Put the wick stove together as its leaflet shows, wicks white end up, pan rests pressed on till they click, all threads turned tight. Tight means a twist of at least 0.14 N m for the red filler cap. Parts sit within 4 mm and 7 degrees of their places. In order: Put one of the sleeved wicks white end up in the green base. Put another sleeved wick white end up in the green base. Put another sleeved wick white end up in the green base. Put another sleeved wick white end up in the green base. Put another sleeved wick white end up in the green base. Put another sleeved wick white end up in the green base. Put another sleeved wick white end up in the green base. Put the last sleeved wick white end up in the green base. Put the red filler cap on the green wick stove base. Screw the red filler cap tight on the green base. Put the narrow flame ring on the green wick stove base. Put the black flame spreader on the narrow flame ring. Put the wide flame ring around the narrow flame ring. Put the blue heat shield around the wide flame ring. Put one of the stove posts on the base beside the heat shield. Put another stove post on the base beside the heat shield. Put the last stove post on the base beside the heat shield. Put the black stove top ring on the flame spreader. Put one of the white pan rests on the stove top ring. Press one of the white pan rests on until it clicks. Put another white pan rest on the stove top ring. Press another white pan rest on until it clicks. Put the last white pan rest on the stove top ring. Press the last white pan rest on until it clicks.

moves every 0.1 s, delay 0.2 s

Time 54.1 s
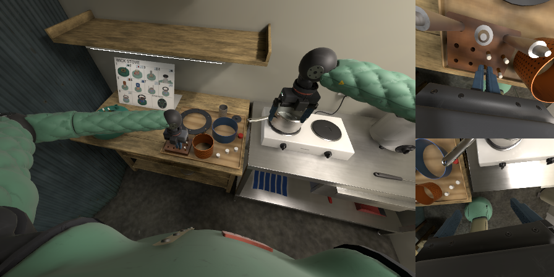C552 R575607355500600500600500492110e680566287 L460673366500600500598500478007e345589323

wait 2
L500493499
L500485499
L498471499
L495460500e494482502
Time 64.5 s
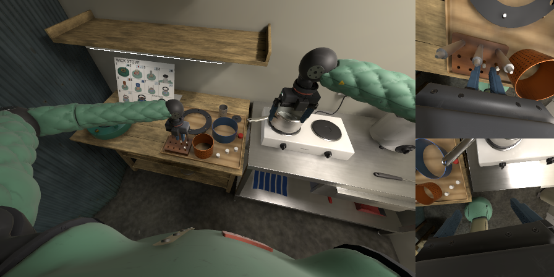C552 R575607355500600500600500492110e680566286 L462667374500600500598500478021e348586327

L498499499
hold
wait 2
L499506499
L499512499
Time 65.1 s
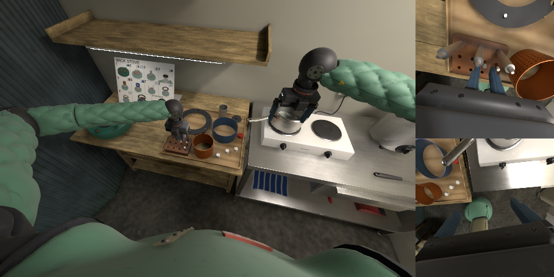C552 R575607355500600500600500492110e681566287 L462667374500600500598500478021e347586326

L499515499
L500514499
L500508499
hold
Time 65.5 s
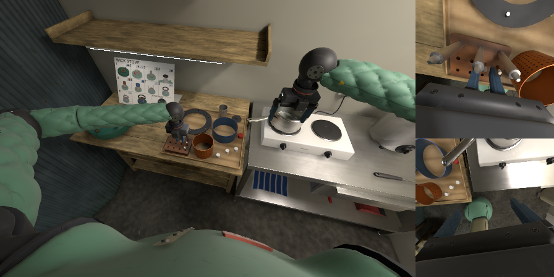C552 R575607355500600500600500492110e680566287 L461672374500600500598500478021e348589326

hold
L500498499501500500479
hold
hold
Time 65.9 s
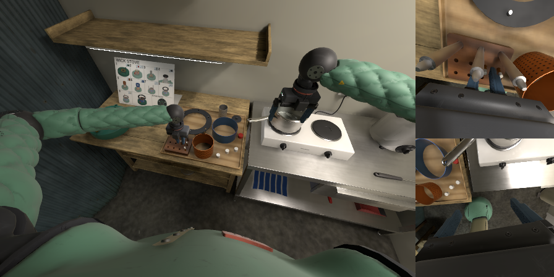C552 R575607355500600500600500492110e680566287 L462673374500600500598500478020e348589326

hold
hold
hold
L499493499
L499485499
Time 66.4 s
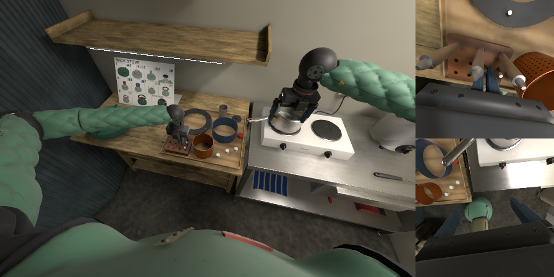C552 R575607355500600500600500492110e680566287 L462673374500600500598500478007e348589326

L499471499e499487505
L497459500
L492452502
L486451505
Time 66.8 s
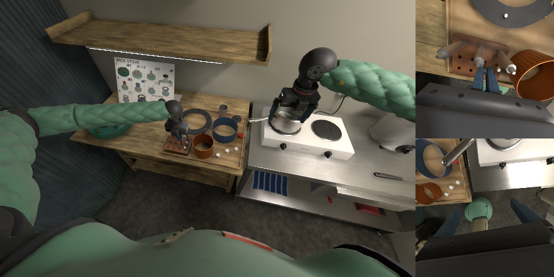C552 R575607355500600500600500492110e680566286 L461662375500600501598500478007e346584326

L476453510
L467459513e483477489
L460470517e482479486
L455479519e482483483
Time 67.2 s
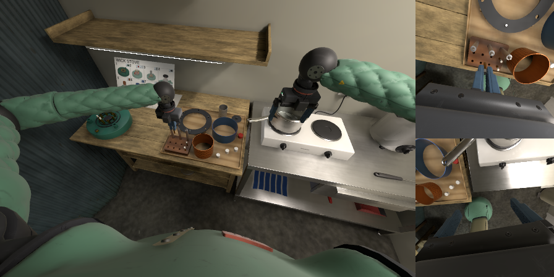C552 R575607355500600500600500492110e680566287 L452643379500600501598500478007e339574322

L451487521e483487482
L451493521
L451496522
L450497522
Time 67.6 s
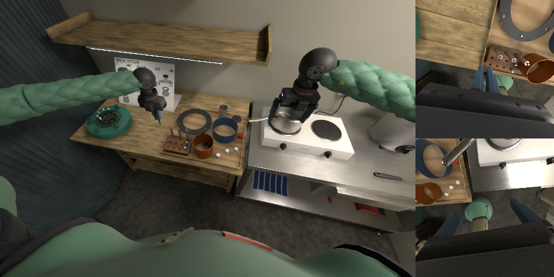C552 R575607355500600500600500492110e681566287 L432637388500600500598500478007e330567313

L450498521
L450497521
L451496522e495494493
L451497522e496493495
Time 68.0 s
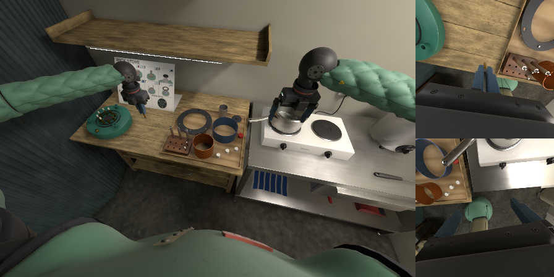C552 R576606355500600500600500492110e681566287 L410636397500600500598500478007e325564304

L451497522
L451497521
L451497521
L451498521
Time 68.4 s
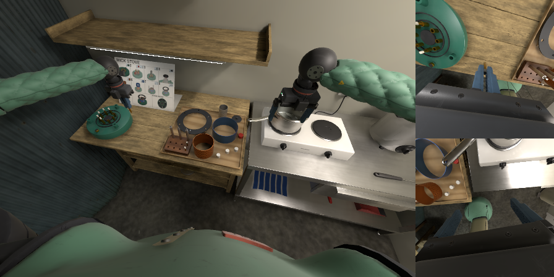C552 R576607355500600500600500492110e681566287 L388636407501600500598500478007e322562300

L452500521
L452504521e505501509
L455512520
L459520519
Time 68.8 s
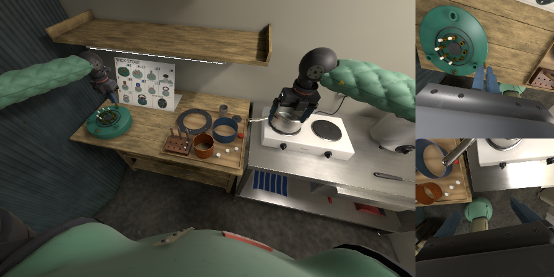C552 R576607355500600500600500492110e681566287 L367637416501600500598499478007e322562299

L470529513
L481533508
L493528503
L499517500
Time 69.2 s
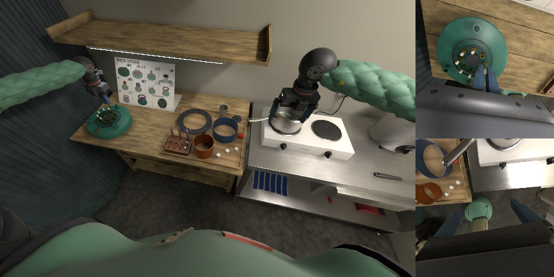C552 R576607355500600500600500492110e681566286 L353649423500600500598500478007e324565302

L501507498
hold
hold
hold
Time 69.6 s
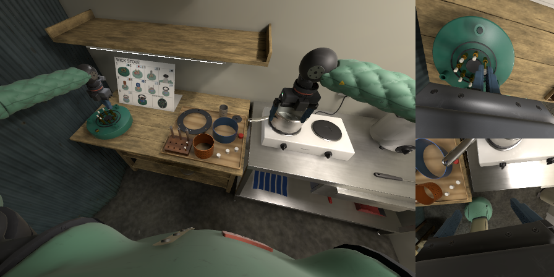C552 R576607355500600500600500492110e681566286 L353654423500600500598500478007e324567302

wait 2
L502497499
hold
L502497499
hold
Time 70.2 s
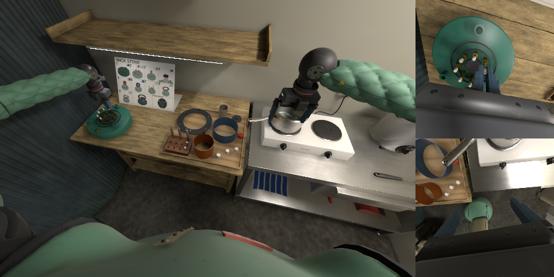C552 R576607355500600500600500492110e681566286 L353654423500600500598500478007e324567302

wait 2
L501499499
L500501498
L500504498
L500507499
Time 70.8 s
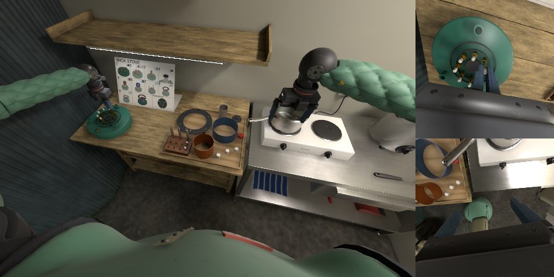C552 R576607355500600500600500492110e681566286 L353655423500600500598500478007e324568302

L501509499e507504511
L501510499
L501509499
L501507499
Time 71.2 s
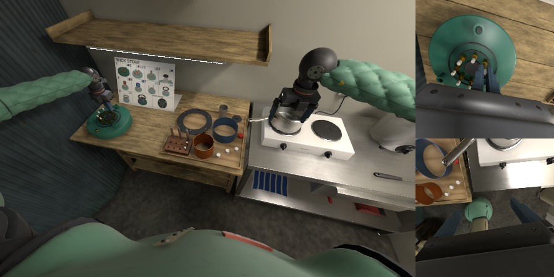C552 R576607355500600500600500492110e681566286 L353660423500600500598500478007e325568303

L501503499
hold
hold
hold
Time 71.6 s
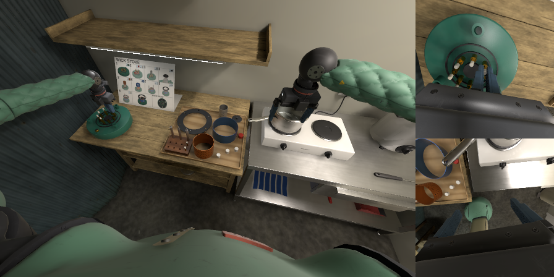C552 R576607355500600500600500492110e681566286 L353662423500600501598500478007e326569304

L501498499500500500511
hold
hold
hold
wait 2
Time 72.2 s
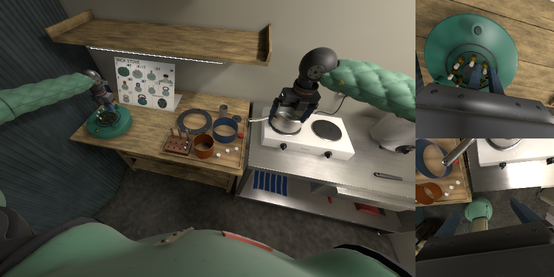C552 R576607355500600500600500492110e681566286 L353662423500600500598500478018e326569304

hold
hold
hold
hold
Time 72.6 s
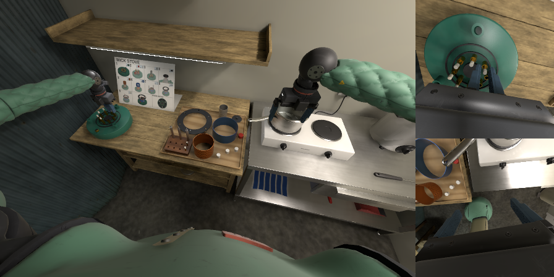C552 R576607355500600500600500492110e681566286 L353662423500600500598500478018e326569304

hold
L501491498500500500503
L502483498
L507471496
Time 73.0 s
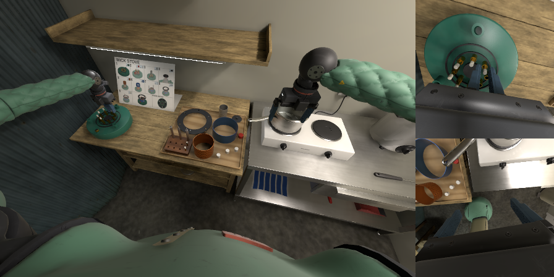C552 R576607355500600500600500492110e681566286 L353660423500600500598500478018e325569303

L514464492
L526464485
L537471479
L545484477e501496503
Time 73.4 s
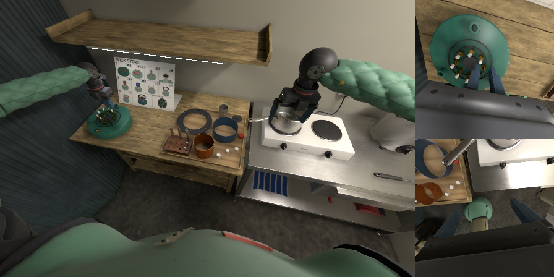C552 R576607355500600500600500492110e681566286 L361647419500600501598500478021e323565300

L548496475
L548504475
L547509474
L549509474
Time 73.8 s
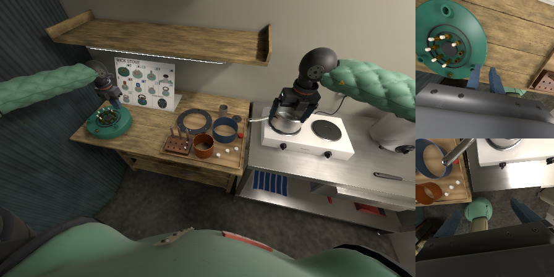C552 R576607355500600500600500492110e681566287 L381646409500600501598500478021e322564299

L549509474e508508512
L549510474e510508515
L547509475
L548510474
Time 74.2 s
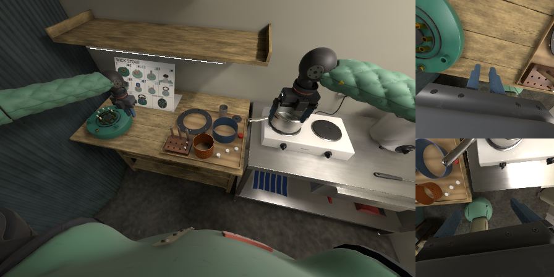C552 R576607355500600500600500492110e681566287 L399650400500600501598500478021e323566301

L548510474
L548509475
L549510474e517512522
L548510475
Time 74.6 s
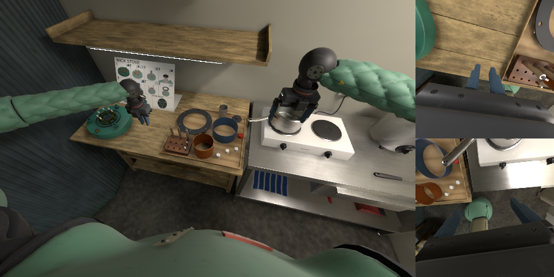C552 R576607355500600500600500492110e681566287 L422656388500600500598500478021e327572306

L547509475
L547510475
L548509474
L547510474
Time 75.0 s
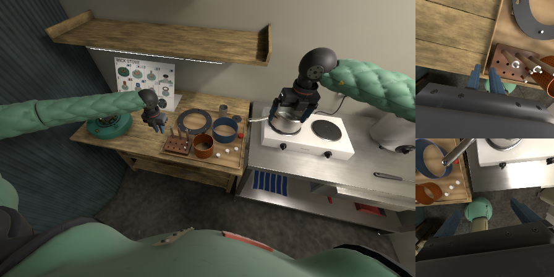C552 R575607355500600500600500492110e681566287 L442660378500600500598500478021e334577314

L547510475e528518525
L545509477
L538507480
L527506484
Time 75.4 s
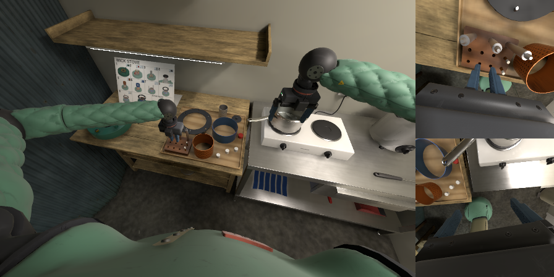C552 R575607355500600500600500492110e681566287 L460664369500600501598500478021e344585324

L517503489
L507500495
hold
hold
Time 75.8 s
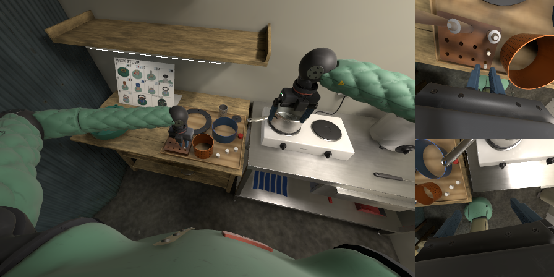C552 R575607355500600500600500492110e680566286 L468667364500600500598500478021e349589327

hold
hold
L498499499
L497500499
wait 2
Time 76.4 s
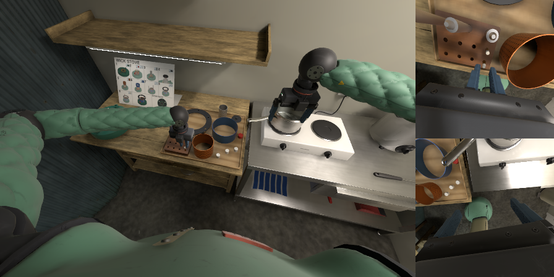C552 R575607355500600500600500492110e680566287 L468667364500600500598500478021e349589327

hold
L500505499
L500512499
L500515499
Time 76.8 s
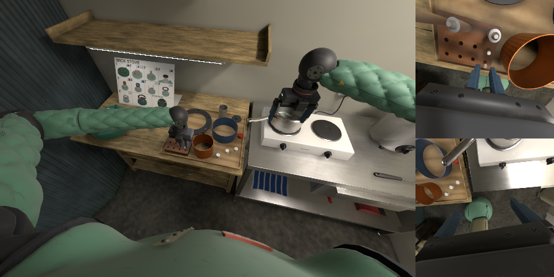C552 R575607355500600500600500492110e680566287 L468668364500600500598500478021e349590327

L500514499
L500508499
hold
hold
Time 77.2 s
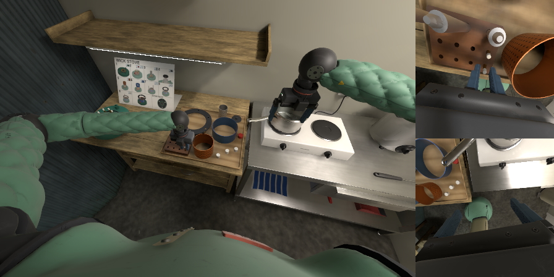C552 R575607355500600500600500492110e680566287 L468674364500600500598500478021e350593326

L499499499500500500479
hold
hold
hold
hold
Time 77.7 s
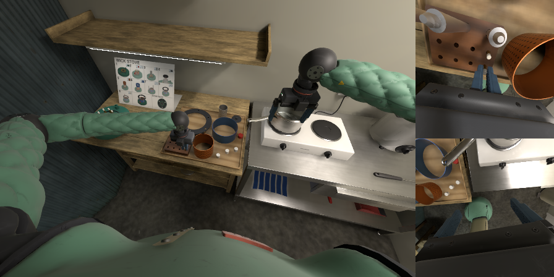C552 R575607355500600500600500492110e680566287 L468674364500600500598500478007e350593326

hold
L500492499e502495505
L499484499
L497471500
L494460501
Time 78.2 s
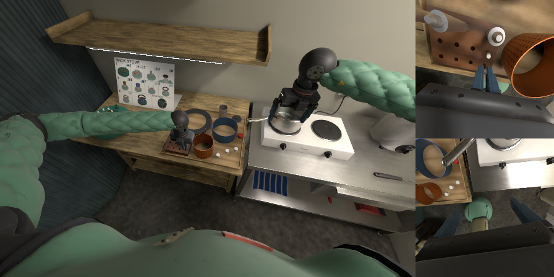C552 R575607355500600500600500492110e680566287 L468669364500600500598500478007e350590327

L486453504
L476455508
L465461512e478473487
L457471515e476475482
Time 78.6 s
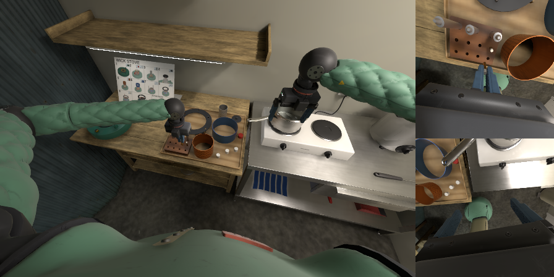C552 R575607355500600500600500492110e680566286 L462652366500600501598500478007e344582324

L452480517e476480478
L449486519e477484476
L448491519e479486476
L449494518
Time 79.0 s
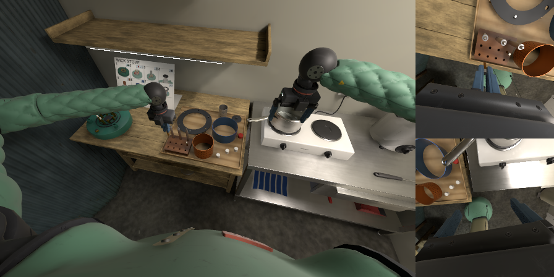C552 R575607355500600500600500492110e681566287 L443643374500600500598500478007e332572314

L448495519
L450494518
L450494518
L449494519e490490485
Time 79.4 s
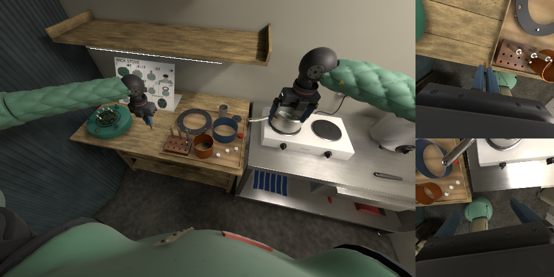C552 R576607355500600500600500492110e681566287 L418641383501600500598500478007e324566302

L450494518e492491487
L449494518e493493488
L450494518e495495491
L451493519e497495495
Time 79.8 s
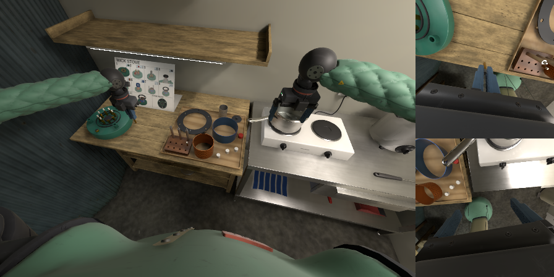C552 R576607355500600500600500492110e681566287 L395639391501600500598499478007e319562293

L450493519
L450495518
L450497518
L450500519
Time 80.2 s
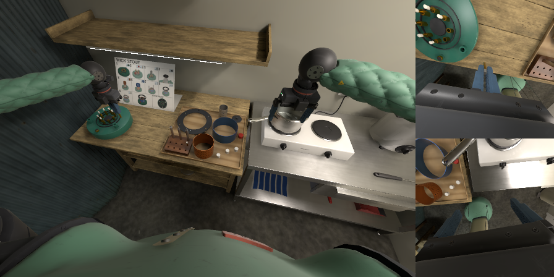C552 R576607355500600500600500492110e681566287 L376637399501600500598499478007e316559289

L451508518
L456517516
L468527512
L481533507e508511515
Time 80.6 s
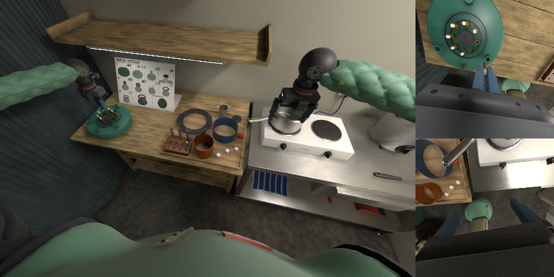C552 R576607355500600500600500492110e681566287 L353643408501600500598499478007e316560288

L491528503e507509513
L498517500
L501507498
hold
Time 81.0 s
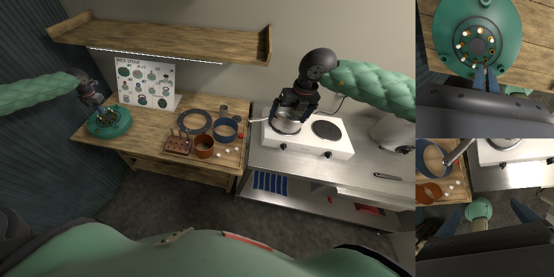C552 R576607355500600500600500492110e682566286 L349654409500600500598500478007e318563290

L501498499
hold
hold
hold
L502498499
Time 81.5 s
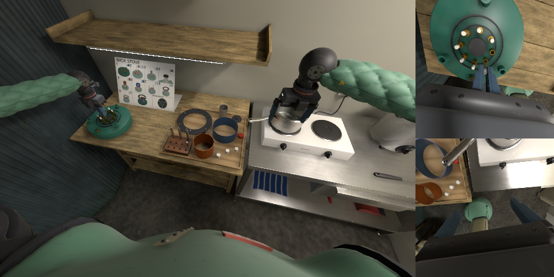C552 R576607355500600500600500492110e681566287 L349654409500600500598500478007e318563290

L503497498
hold
hold
hold
L501500499
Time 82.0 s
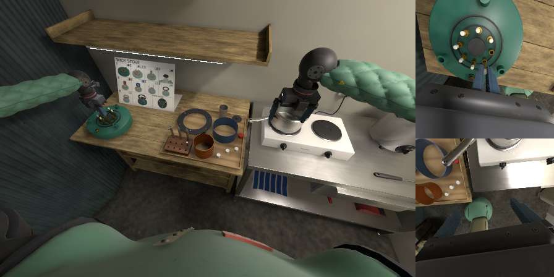C552 R576607355500600500600500492110e681566287 L350654409500600500598500478007e318563290

L501502500
L500504499
L500507499
L501509499
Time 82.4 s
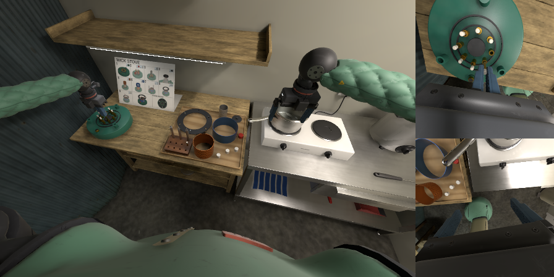C552 R576607355500600500600500492110e681566287 L350656409500600500598500478007e318564291

L501510499
L501509499
L501507499
L501503499
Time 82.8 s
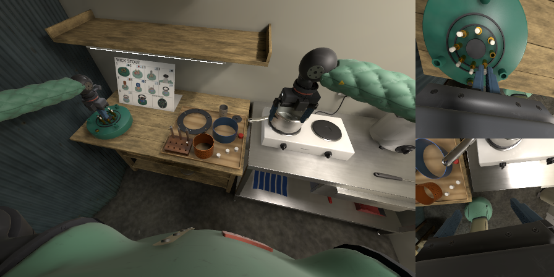C552 R576607355500600500600500492110e681566287 L350661409500600500598500478007e319566292

hold
hold
hold
L501498499500500500511
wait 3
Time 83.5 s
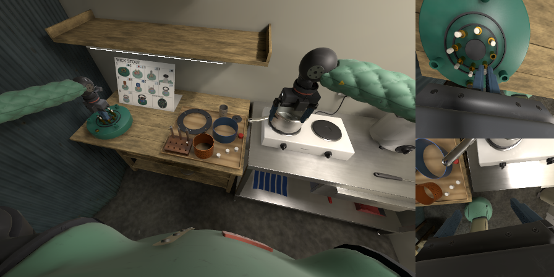C552 R576607355500600500600500492110e681566287 L350662409500600500598500478007e319566292

hold
hold
hold
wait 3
L501492498500500500503
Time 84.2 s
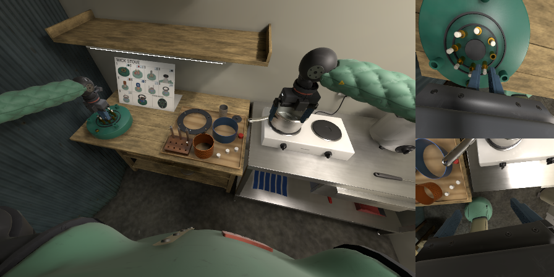C552 R576607355500600500600500492110e681566287 L350662409500600500598500478018e319566292

L502484497
L505472494
L510464488
L520468478
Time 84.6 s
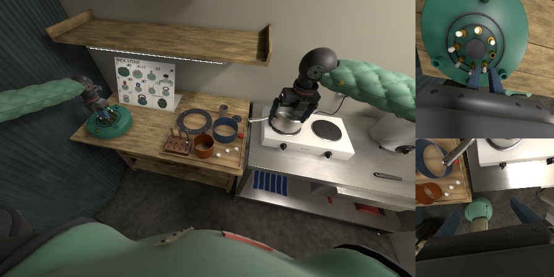C552 R576607355500600500600500492110e681566286 L351656408500600500598500478021e318564290

L531477469
L538492465e496494492
L542502466
L545507471
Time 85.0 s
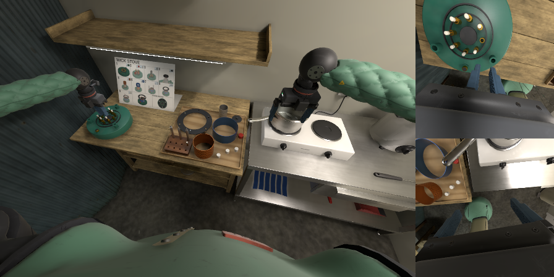C552 R576607355500600500600500492110e681566287 L360647399500600500598500478021e314560283

L548508477
L551509481
L553508484
L553507487
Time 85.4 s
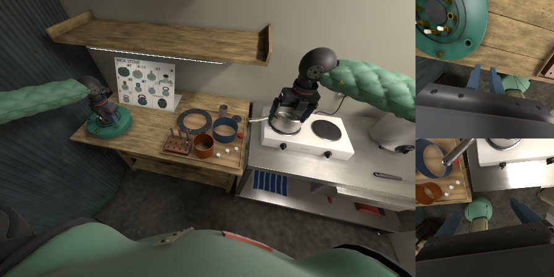C552 R576607355500600500600500492110e681566287 L380650388500600500598500478021e315562285

L553507488e515512529
L553508489
L552507491
L553508491
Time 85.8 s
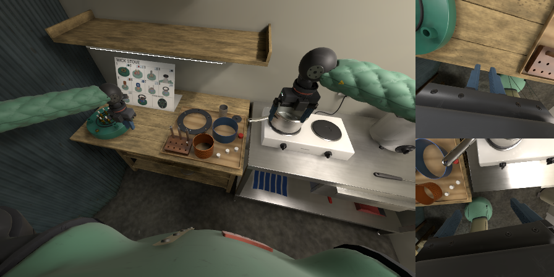C552 R576607355500600500600500492110e681566287 L405655382500600500598500478021e320567294

L554508491
L553508491e525518534
L553507491e527517535
L554507491e530519535
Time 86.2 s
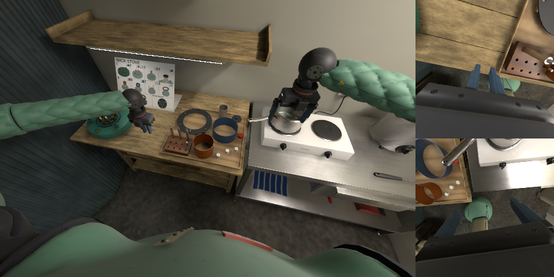C552 R576607355500600500600500492110e681566287 L425659379500600500598500478021e328574306

L552508491e531521533
L552508491e534521533
L552508490e535521532
L548506491e535519529
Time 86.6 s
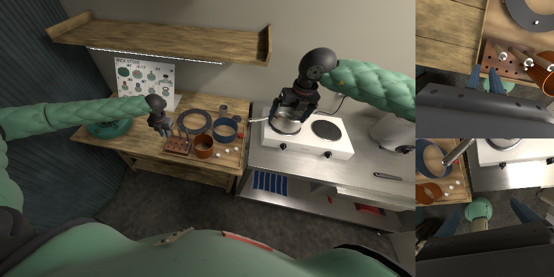C552 R575607355500600500600500492110e681566287 L450663376500600500598500478021e340582320

L542506492e533517525
L531504494
L518502496
L507501498
